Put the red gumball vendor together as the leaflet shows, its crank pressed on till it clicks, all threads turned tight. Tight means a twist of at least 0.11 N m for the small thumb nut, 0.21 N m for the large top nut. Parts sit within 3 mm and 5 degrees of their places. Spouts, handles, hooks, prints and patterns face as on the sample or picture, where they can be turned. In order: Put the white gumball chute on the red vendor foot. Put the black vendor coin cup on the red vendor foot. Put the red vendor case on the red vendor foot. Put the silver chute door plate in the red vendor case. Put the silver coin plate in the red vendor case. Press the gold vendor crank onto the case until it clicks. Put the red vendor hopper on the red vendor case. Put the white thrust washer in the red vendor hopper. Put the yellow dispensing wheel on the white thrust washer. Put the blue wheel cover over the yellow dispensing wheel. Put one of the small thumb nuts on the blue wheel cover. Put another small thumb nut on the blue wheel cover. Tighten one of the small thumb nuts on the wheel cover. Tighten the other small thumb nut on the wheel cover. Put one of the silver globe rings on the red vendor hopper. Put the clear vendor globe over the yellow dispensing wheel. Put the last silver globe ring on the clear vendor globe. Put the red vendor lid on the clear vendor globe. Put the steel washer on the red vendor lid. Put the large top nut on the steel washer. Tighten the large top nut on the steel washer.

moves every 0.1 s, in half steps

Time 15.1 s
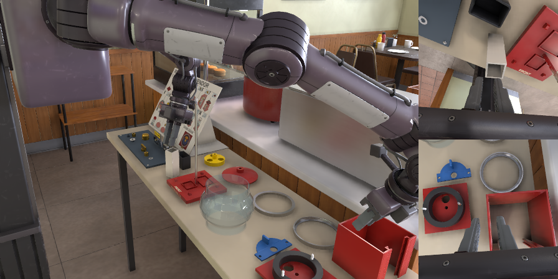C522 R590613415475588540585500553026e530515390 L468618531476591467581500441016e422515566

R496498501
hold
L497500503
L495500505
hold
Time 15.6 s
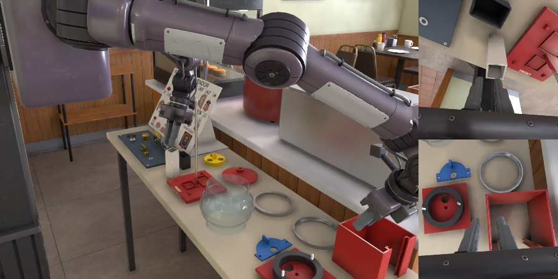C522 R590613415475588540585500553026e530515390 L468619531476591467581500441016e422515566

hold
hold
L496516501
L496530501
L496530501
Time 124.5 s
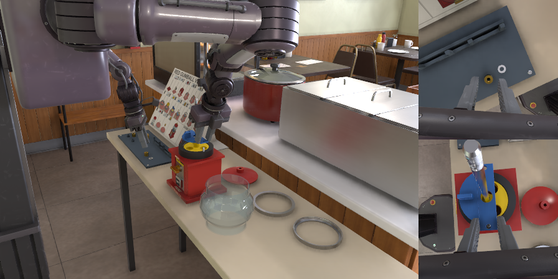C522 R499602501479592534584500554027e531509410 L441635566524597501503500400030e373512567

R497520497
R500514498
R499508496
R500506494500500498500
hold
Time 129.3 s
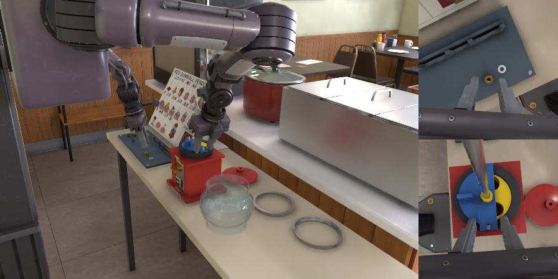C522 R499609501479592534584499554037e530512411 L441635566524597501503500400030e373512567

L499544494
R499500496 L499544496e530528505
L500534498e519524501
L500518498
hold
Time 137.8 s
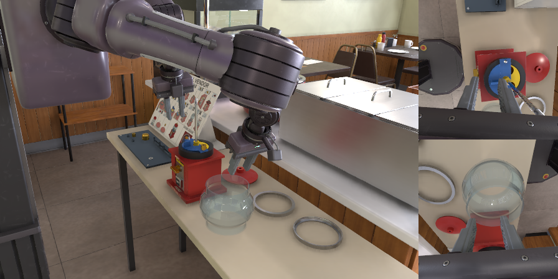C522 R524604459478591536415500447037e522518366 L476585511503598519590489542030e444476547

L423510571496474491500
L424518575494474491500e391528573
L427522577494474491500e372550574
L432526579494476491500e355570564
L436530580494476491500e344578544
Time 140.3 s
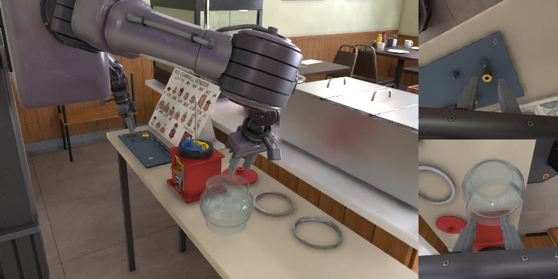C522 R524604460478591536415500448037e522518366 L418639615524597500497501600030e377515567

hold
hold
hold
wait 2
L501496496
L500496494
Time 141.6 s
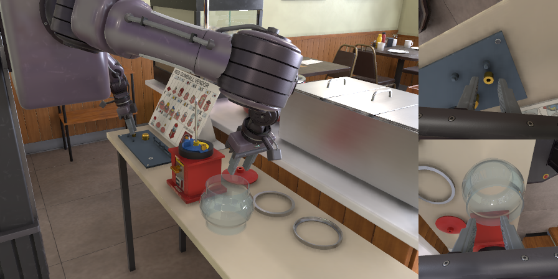C522 R524604460478591536415500448037e522518366 L418642614524597500497500600030e379517567

L501520498
hold
L499500496
hold
L498498499502500500470
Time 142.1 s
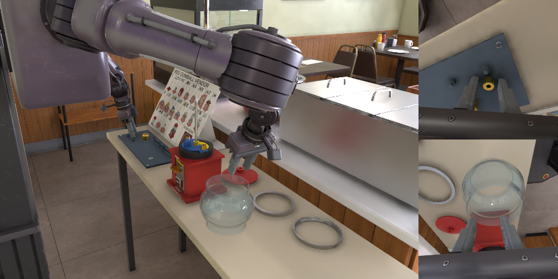C522 R524604460478591536415500448037e522518366 L419645614524597500497500600030e381519567

L500498498
hold
hold
hold
hold
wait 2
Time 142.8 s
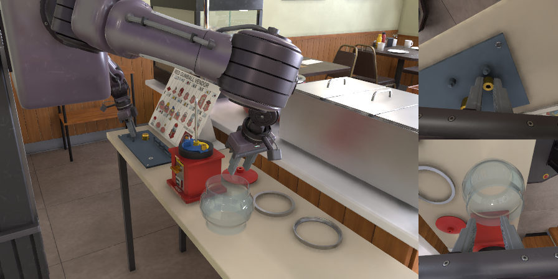C522 R524604460478591536415500448037e522518366 L419645614524597501497500600015e380519567

R489498513499492496489 L501474496500498500500
R479496532499482494500 L505450488
R469496547496472491500 L519438470500498500500
R464496555493468489500 L536436447500496500500
R461494557496466491500 L549438432500496500500
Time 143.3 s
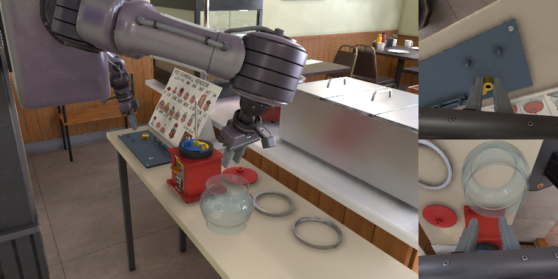C522 R518603470477593528427503432026e527520378 L423633608524597502495499600015e371511566

R463494557496466491500 L553446425498496500500
R463494557494466491500 L554452422498496500500
R462494559494464493500 L556456422500496498500
R462494559495464495500e502486598 L556458422500494498500
R461494557497466495500e498474604 L554460420
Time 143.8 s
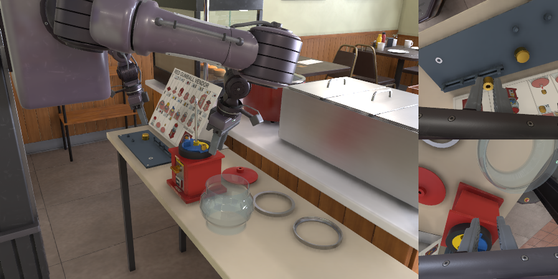C522 R508602487476596515454503411026e530519404 L438620587525597503490500599015e365508563

R462494555497466495500e491468601 L556460420500496500500
R466494552495468497500e483474595 L556460420500496500500
R474494542497474497500e482478581 L557462417500496500500
R480496528498482499500e484474558 L557462417500496500500
R490498511e491482529 L557462417500496500500
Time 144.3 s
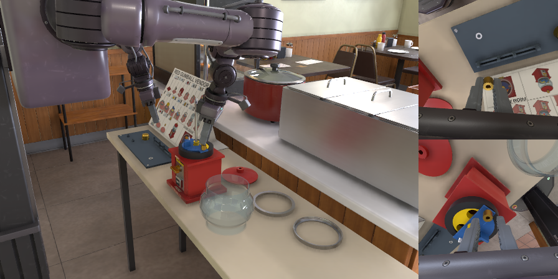C522 R500601500476597505479500402026e526512426 L454610566525597504486499599015e371508566

R498498499500498500500 L555464418498494500500e561498521
L557464417
L558466419500496500500
L557468417500494500500
L557468417
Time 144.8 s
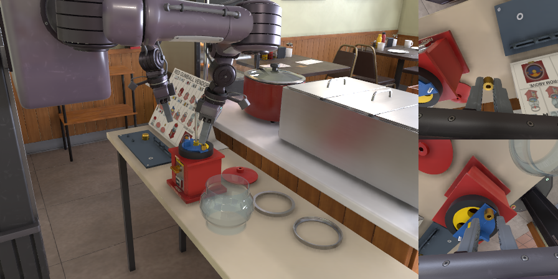C522 R499601500476597505480500402026e526511427 L470601543524597505481500598015e390508570

L557472417500496500500
L557476417500494500500e612498492
L556490420e611500482
L550508427500496500500e601508474
L531526453
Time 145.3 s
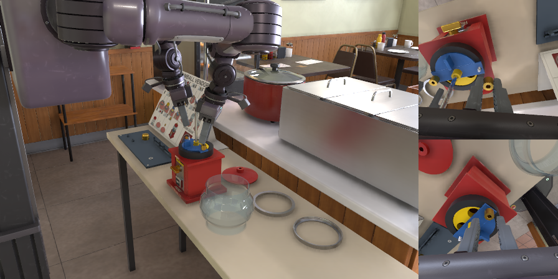C522 R499601500476597505480500402026e526511427 L486597522524597506477500597015e419509567

L510534481
L499522496
hold
R498498499 L498500500
L500498498500498500500
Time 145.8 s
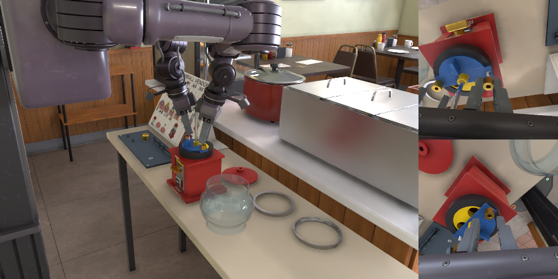C522 R499601501476597505480500402026e526511427 L487602520524597506477500597015e422512566

L500498498
hold
hold
hold
R499498496
R500498494
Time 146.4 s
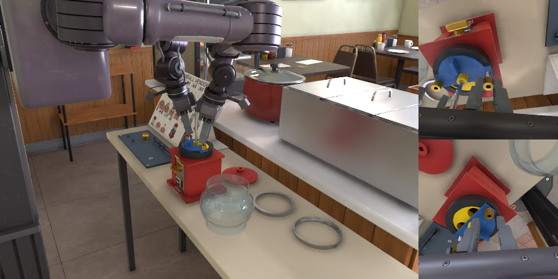C522 R499601500476597505480500402026e526511427 L487602520524597506476500597015e422512566

hold
hold
hold
R497510497502500500497 L499508496500502500500
R497522497502500500497 L499516496500504500500
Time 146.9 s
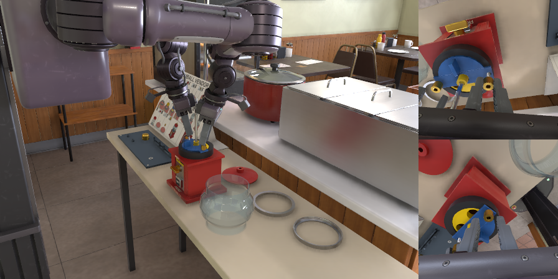C522 R499603500476597505480500402026e526511427 L487604520524597506477500597015e422512566

R497524497 L497514497500512500500
R498520499 L498506499500522500500
R500512498 L500502498500528500500
L500502498500534500500
L499504496500534500500
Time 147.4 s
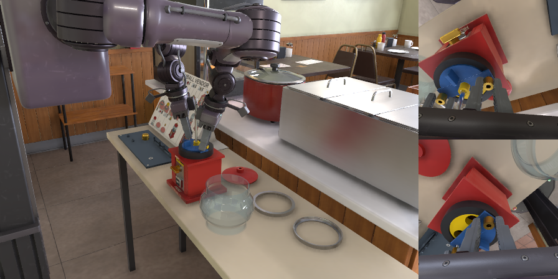C522 R499607500476597505480501402023e526514427 L487606520524597499502500600015e419513567

L499504496500532500500e495492503
L497504497500526500500
L500502498500518500500
L497500497500510500500
hold
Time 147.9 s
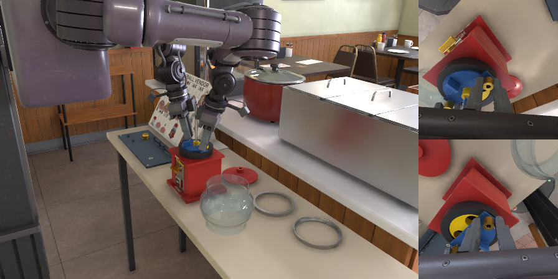C522 R499607500476597505480501402023e526513427 L487607520524597495520500598015e418512568

hold
R499498496500500500477
hold
hold
hold
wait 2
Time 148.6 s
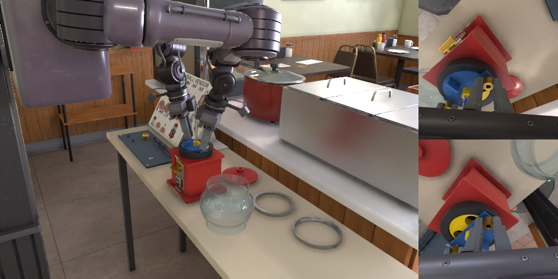C522 R500606500476597505480500402015e526513427 L487607520524597495519500598015e418512568

R498498499500506500500 L498498499500508500500
R498498499500544500500 L499498496500546500500
R498498499500586500500 L499496496500586500500
R498498499500604500500 L499496496502604500500e512478499
R500498498500606500500 L499496496502608500500
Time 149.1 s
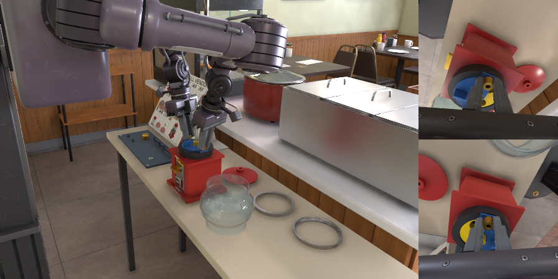C522 R499607500483597517432500427015e527519419 L487607520518597483568500574015e418509568

R500498498500606502500e500528475 L499496496502608500500
R500498498500606502500 L498498499502606500500
R500498498500606500500 L498498499500606500500e562470476
R500498498500606500510 L498498499500606500510
R500498498502608501506 L500498498501606498506
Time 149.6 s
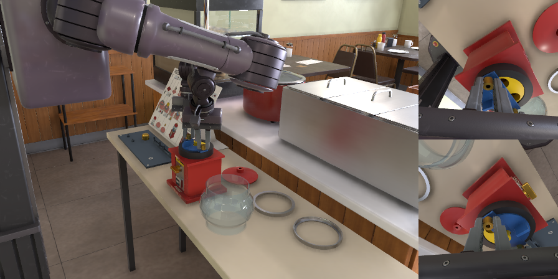C522 R500607500505597523402500518015e526527417 L487607520495597476598500481015e431502563

R498498499502592501500e487510536 L498496499501592498500
R498498499500516500500e504476516 L500496498500516500500
R497500497500434500500e516464481 L500498498500434500500
R497500497500398500500 L498500499500398498500
R495498497500392500500 L498500499500392498500e438528530
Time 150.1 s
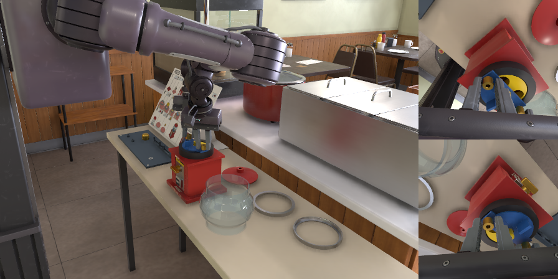C522 R500607500503597524401500512021e527523417 L487607520497597476599500487021e429503564

R498498499500392500500 L500498498500392500500
R500500498500392500500e503468514 L501498498500392500500
R500498498500392500500 L500500498500392500500
R500498498500392500500 L500500498500392500500e479520505
R497498497500392500500 L500498498500392500500
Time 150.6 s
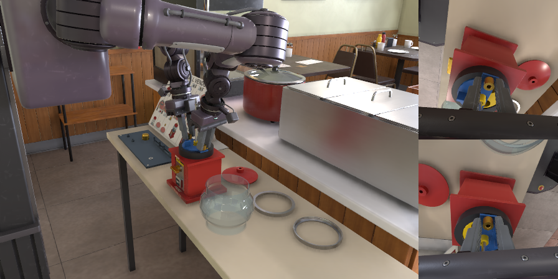C522 R499607500481597515439500421021e528515421 L487607520519597486562500579021e418509568

R499498496502392500479 L500498498498392500479
R499498496502392500500e474462569 L498500499498392500500e523520492
R499498496500406500500 L500498498500408500500
R499498496500484500500 L500498498500484500500
R499498496500566500500 L499498496500564500500e483486506
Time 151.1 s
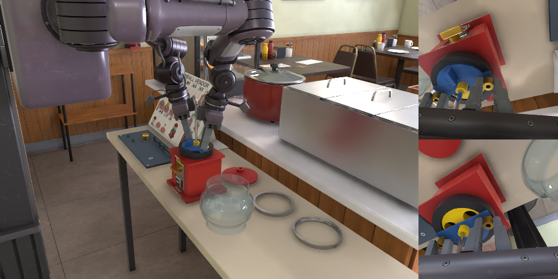C522 R499607500476597498508500400015e523507433 L487607520524597501493500600015e420513567

R500498498502602500500 L499500494500600500500
R500498498502608500500 L499500494500608500500
R500498498500608500500 L499500496500610500500e508480500
R500498498500608500500e506530466 L500500498502608500500
R500498498500608502500 L500500498502608500500
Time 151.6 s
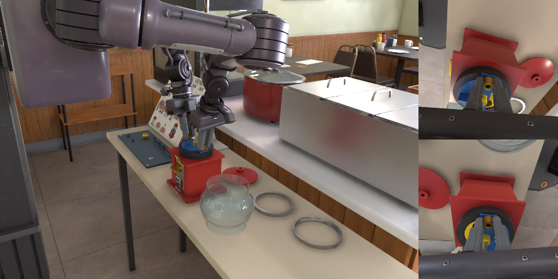C522 R499607500486597520420501440015e528517418 L487607520514597480581500559014e419508567

R500498498500608502500 L498500499500608500500e551476483
R500498498500608502500 L498500499500608498500
R500498498500608500510 L498500499501608498510
R499498496500608500506e486522533 L498500499501608498507
R497500497502592501500 L498500499500592500500
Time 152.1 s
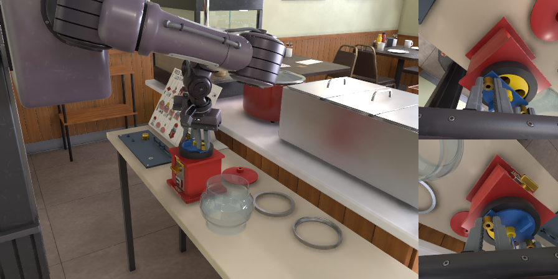C522 R500607500510597522408501538015e526525420 L487607520491597478592500461014e434501561

R498500499500516502500 L500500498500516500500e516492492
R498498499500436500500 L499498496501434498500
R497498497500398500500e516476467 L497498497501398498500
R495498497500392500500 L498498499500392500500
R498498499500392500500 L500498500498392500500
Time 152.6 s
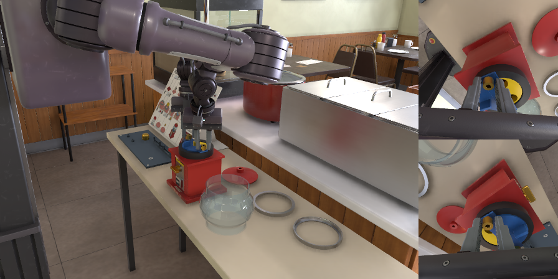C522 R499607500498597524400500492021e527522416 L487607520502597476600500508021e426505565

R500500498500392500500e505468511 L502498500500392500500e454522514
R500498498500392500500 L501500498500392500500
R499498496500390500500 L501498496500392500500
R497498497500392500500 L498498499500392500500e494518500
R497498497502392500479 L498498500500392500479
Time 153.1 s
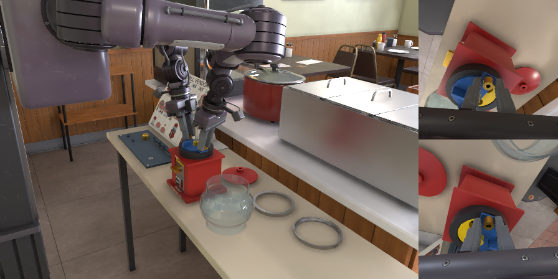C522 R499607500478597511456500410021e527513424 L487607520522597490544500590021e417510568

R499498496502392500500e477460570 L500500498500392500500
R501498496500400500500 L499500496500400500500
R501498498500438498500 L499498496500438498500
hold
R497498497502496500500 L499498496500496500500
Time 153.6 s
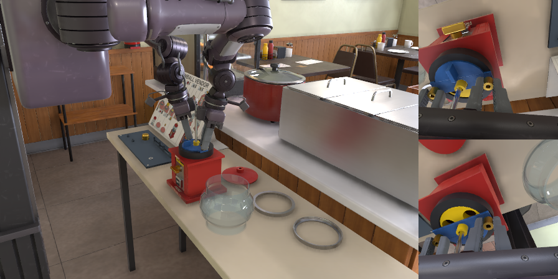C522 R500607500477597494523500403015e522506437 L487607520524597506477500597014e422514566

hold
hold
hold
R498500499500546500500 L499498496500546500500e487486505
R498500499500592502500 L499498496500592500500
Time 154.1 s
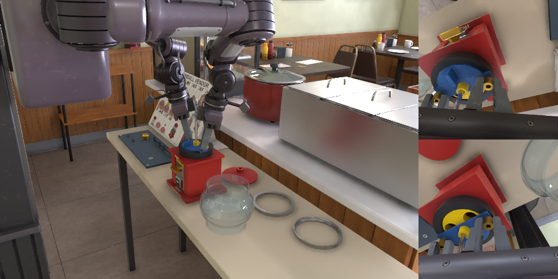C522 R499607500476597500500500400015e523507434 L487607520524597500501500600014e421513567

R498500499502608501500 L499498496500608500500
R500500498500610500500e520536439 L501498496500608500500e494480501
R500500498500608502500 L501498496500608500500
R500500498500608502500 L499498496502608500500
R498500499500608500500 L499498496502608500500
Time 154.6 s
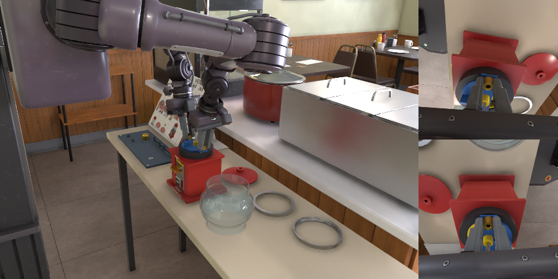C522 R500607500488597521414500449015e528518418 L487607520512597479586500551014e419508568

R500500498500608500500e498524490 L500500498500608500500e553476482
R498500499500608502500 L500500498500610498500
R498500499500608502510 L498500499501608498510
R500500498500608500507 L498500499502606500507e570470466
R500500498500592500500 L498500499502592500500
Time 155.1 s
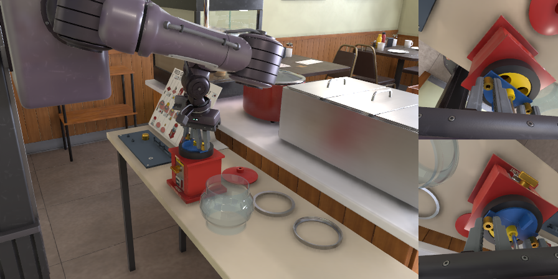C522 R500607500512597521411500546019e526525420 L487607520488597479588500453018e435501561

R498500499500516502500 L500498498500516498500
R498498499500434500500e514482474 L499498496500434498500
R498498499500398500500 L496500499500398500500
R496498499500392500500 L498498499500392500500e443526529
R498498499500392500500 L500498498500392500500
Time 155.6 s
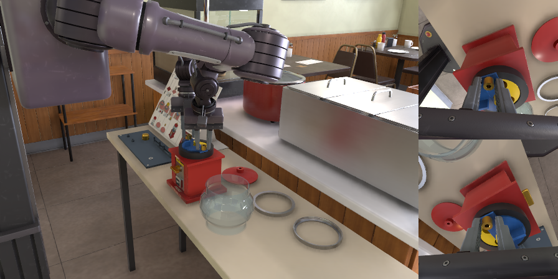C522 R499607500496597524402500482022e527522417 L487607520504597476598500518021e426505565

R500498498502392500500e504470509 L501498498500392500500
R500498498502390500500 L500500500500392500500
R499498496500390500500 L500498498500392500500e477520506
R497498497500392500500 L500498498500392500500
R497498497500392498479 L500498498500392500479
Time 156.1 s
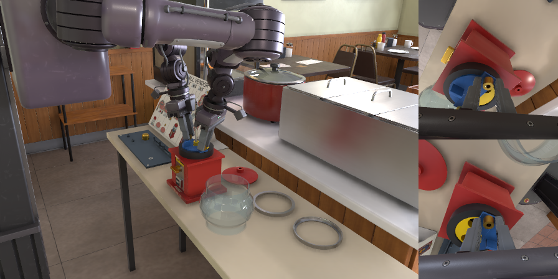C522 R499607500477597509466500406022e527513424 L487607520523597492534500594021e417511568

R499500494500392498500e475460570 L500500498500392500500e523520492
R499498496500408500500 L500500498500408500500
R501498498502484500500 L500498498500484500500e510498498
R499500496502564500500 L499498496500564500500
R499500496502602500500 L499498494500602500500
